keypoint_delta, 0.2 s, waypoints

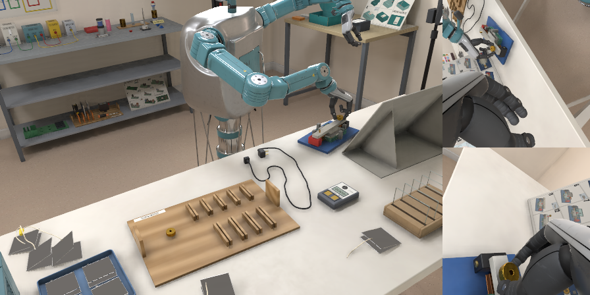R 441 713 1440, 0 100 0, 100 0 -3, 11, tips 16 29 124, 15 65 125, 7 45 70. L 603 514 1810, 68 73 -6, 46 -36 81, 22, tips 15 -28 124, 24 -65 125, 7 -66 125. Base. Camera 785, -3 50 87, 100 6 0

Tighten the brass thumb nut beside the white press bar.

R500499500495501501504501501t501496500i499504500m500500499 L500500500498501497502498504t500500500i500501500m500501500 B500500500
